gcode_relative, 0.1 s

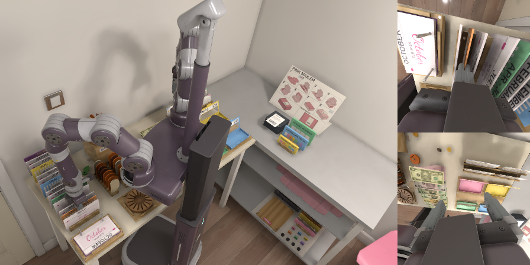R 207 -422 371, 0 1 -100, 1 -100 -1, 94. L 300 299 109, 0 0 -100, 94 -33 0, 2. Base. Camera -369 819 1434, 22 -67 -71, -89 -44 13

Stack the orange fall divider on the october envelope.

T2 G91 G1 X-0.3 Y-0.1 Z4.4 A0.0 B0.0 C0.0 S0.0
